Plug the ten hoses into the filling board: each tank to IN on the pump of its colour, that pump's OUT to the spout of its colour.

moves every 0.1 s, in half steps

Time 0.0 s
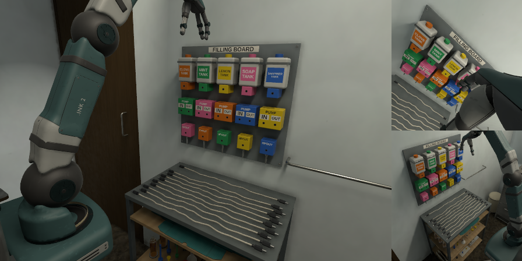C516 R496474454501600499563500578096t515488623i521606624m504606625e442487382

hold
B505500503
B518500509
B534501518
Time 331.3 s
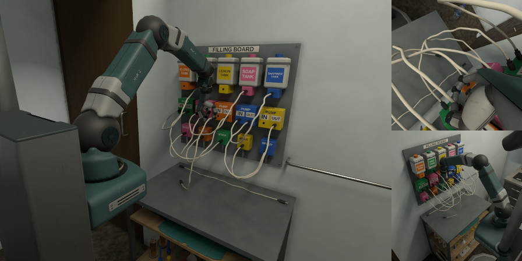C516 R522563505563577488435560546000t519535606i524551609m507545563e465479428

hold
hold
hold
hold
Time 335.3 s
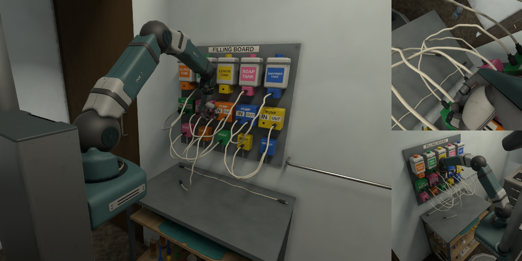C516 R524564506561578485435560547000t518536606i519551608m507545563e467481431

R506500510
R505500507
Rt500510495i502491494
R505500505t500511494i502489493
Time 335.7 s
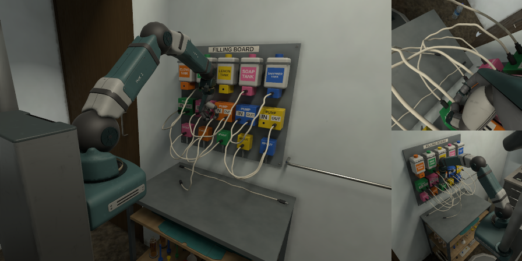C516 R524564507561578485435560547000t518536606i519551608m507545563e468482432

Rt501513493i503488492
R503500505t501515492i503486490
R498500498t501516491i503485489
R495500493502498498500
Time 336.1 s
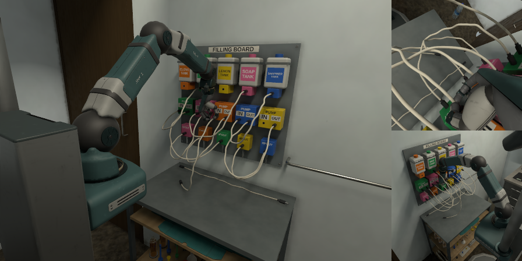C516 R524564506561578485435560547000t518536606i519551608m507545563e467482431

R494498490506490493500
R494496490511482488500t501512494i503488492
R495496493514476485500t500508496i502492495m500500499
R495496495514476483500
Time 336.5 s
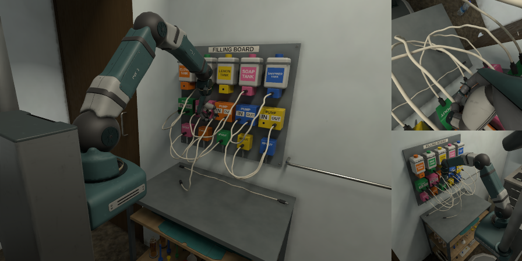C516 R523564505569572500435562543000t518536606i519551608m507545562e464477426

R497498497514476483500
R497498495514476481500
R495498495512476480500m500500501
R495498495512476480500
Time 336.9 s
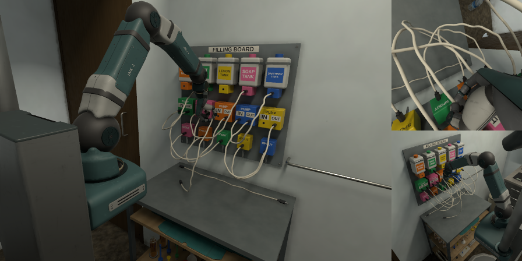C516 R522563505577561519437567538000t518536606i519551608m507545562e460472420

R497498495513478478500
R497498495512480480500
R498498498507488487500
hold
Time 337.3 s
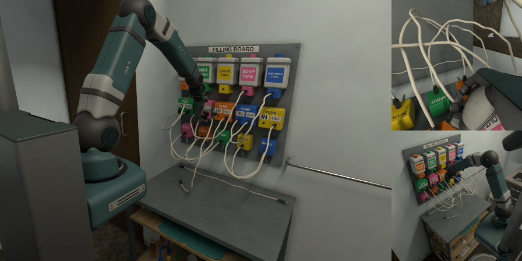C516 R522562505580551532441572536000t518536606i519551608m507545563e457469416

hold
R500500500
hold
hold
